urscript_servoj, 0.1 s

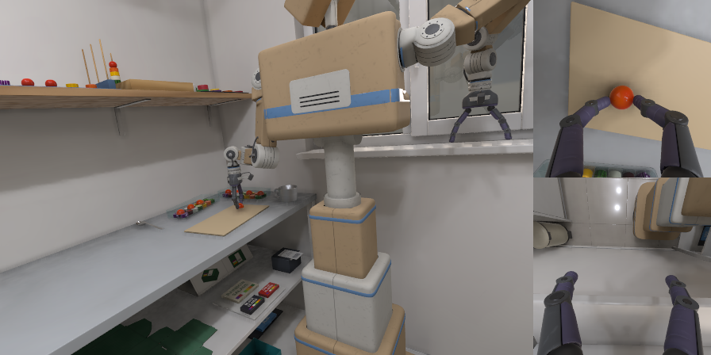R joints -32 128 14 138 -51 5 66, 248 -383 262, 0 0 -100, 0 100 0, 126, tips 0 -74 146, 0 74 147. L joints -18 -7 59 111 65 -104 -100, 7 500 38, 0 0 -100, -92 -40 0, 31, tips 0 24 146, 0 -25 146. Torso joints 692. Base. Camera -914 -373 381, 78 59 -18, 58 -81 -12
servoj([-0.5524, 2.2392, 0.2474, 2.4154, -0.8935, 0.0925, 1.1498]) # right
rq_move(0) # right
set_thumb([0.000, -0.074, 0.146]) # right
set_index([0.000, 0.074, 0.147]) # right
servoj([-0.3196, -0.1149, 1.0380, 1.9366, 1.1380, -1.8114, -1.7410]) # left
rq_move(191) # left
set_thumb([0.000, 0.024, 0.146]) # left
set_index([0.000, -0.025, 0.146]) # left
set_torso([0.692])
set_base([0.000, 0.000, 0.0000])

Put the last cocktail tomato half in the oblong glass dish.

servoj([-0.5547, 2.2406, 0.2488, 2.4136, -0.8927, 0.0932, 1.1501]) # right
servoj([-0.3935, -0.0306, 0.9843, 1.9882, 1.1072, -1.9139, -1.5657]) # left
rq_move(222) # left
set_thumb([0.000, 0.019, 0.145]) # left
set_index([0.000, -0.018, 0.145]) # left
set_base([0.000, 0.000, 0.0001])
